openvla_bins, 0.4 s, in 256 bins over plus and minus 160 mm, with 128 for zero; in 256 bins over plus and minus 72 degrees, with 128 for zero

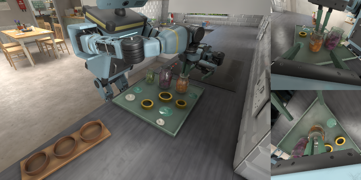R 283 -100 735, 2 81 59, 34 55 -76, 14. L 371 -97 796, -82 52 -24, -51 -49 71, 102. Base. Camera 1381, -2 -82 -57

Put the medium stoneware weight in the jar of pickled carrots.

128 140 137 128 128 128 23 128 128 128 128 128 128 236 128 128 128
